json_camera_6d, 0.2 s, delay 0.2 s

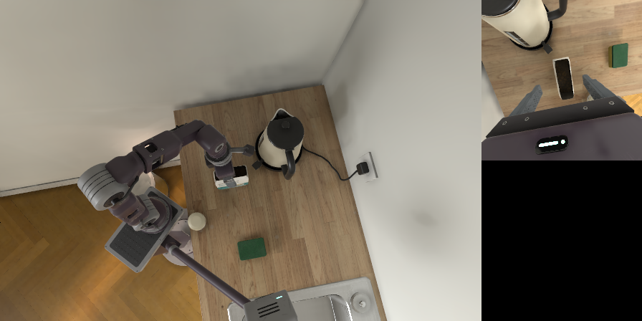R -39 25 945, 11 28 96, 24 93 -29, 97. Camera 1127, -1 -23 -97
{"arm": {"position": [-0.039, 0.025, 0.945], "rotation": [0.965, -0.261, -0.034, 0.240, 0.925, -0.294], "gripper": 0.097}}

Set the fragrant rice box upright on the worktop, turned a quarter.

{"arm": {"position": [-0.028, 0.034, 0.950], "rotation": [0.984, -0.176, 0.033, 0.179, 0.957, -0.228], "gripper": 0.097}}
